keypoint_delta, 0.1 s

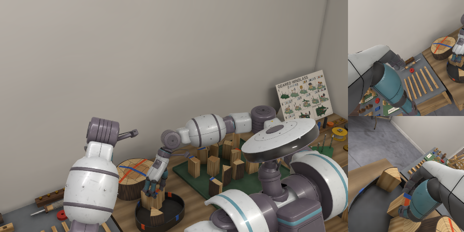R -91 1236 1377, -4 100 0, -63 -3 -77, 34, tips 21 30 153, 30 83 154, 6 84 154. L -254 853 1064, 0 100 0, 52 0 -85, 119, tips 21 14 152, 30 -130 154, 6 -130 154. Base. Camera 1368, -1 52 86, 100 1 0

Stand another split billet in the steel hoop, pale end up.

R500517502490500489509500512t502517496i500489497m500494498 L500500499 B500500500
